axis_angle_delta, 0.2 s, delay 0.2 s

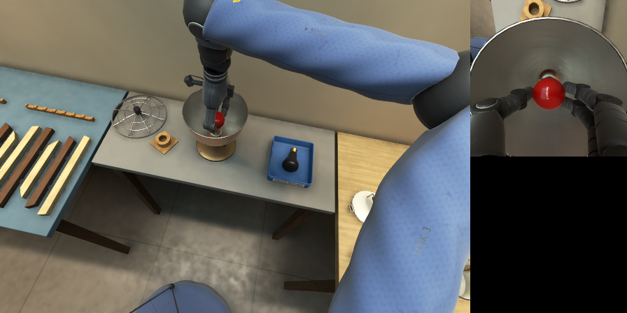R 741 -5 159, -1 0 -100, 100 -7 -1, 48, tips 0 -37 176, 15 34 178, -15 33 177. Base. Camera 289 -118 779, 47 4 -88, 19 -98 6

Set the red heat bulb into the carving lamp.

position: 0.0 0.0 0.0; gripper: 5.6; thumb: 0.0 -0.4 0.0; index: 0.0 0.5 0.0; middle: 0.0 0.5 0.0
base: 0.0 0.0 0.0
